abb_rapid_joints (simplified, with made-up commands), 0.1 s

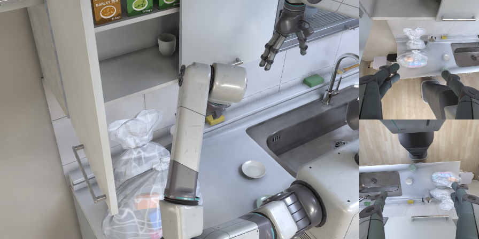R joints 157 9 -99 74 154 -110 -19, 337 17 778, 0 0 -100, 0 100 0, 126, tips 0 -75 146, 12 74 147, -12 74 147. L joints 32 108 28 110 -58 103 -65, 275 355 737, 57 -11 -82, -14 -99 4, 86, tips 0 55 146, 12 -48 147, -12 -48 147. Torso joints 440. Camera -436 845 1440, 66 -40 -64, -51 -86 1
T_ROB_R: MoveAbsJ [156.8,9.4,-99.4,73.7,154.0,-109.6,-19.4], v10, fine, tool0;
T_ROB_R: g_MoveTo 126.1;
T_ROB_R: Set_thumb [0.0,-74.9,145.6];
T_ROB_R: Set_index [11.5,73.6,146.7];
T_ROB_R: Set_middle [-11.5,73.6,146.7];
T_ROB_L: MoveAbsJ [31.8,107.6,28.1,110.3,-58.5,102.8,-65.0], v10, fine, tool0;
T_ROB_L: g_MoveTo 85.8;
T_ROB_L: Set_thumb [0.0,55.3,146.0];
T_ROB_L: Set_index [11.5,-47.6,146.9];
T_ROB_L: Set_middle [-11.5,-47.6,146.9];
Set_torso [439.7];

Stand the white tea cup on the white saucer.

T_ROB_R: MoveAbsJ [156.8,9.6,-99.4,73.8,153.9,-109.6,-19.5], v20, fine, tool0;
T_ROB_L: MoveAbsJ [40.7,92.8,28.0,117.0,-70.4,104.9,-65.9], v600, fine, tool0;
T_ROB_L: g_MoveTo 69.4;
T_ROB_L: Set_thumb [0.0,47.3,146.0];
T_ROB_L: Set_index [11.5,-36.6,146.9];
T_ROB_L: Set_middle [-11.5,-36.6,146.9];
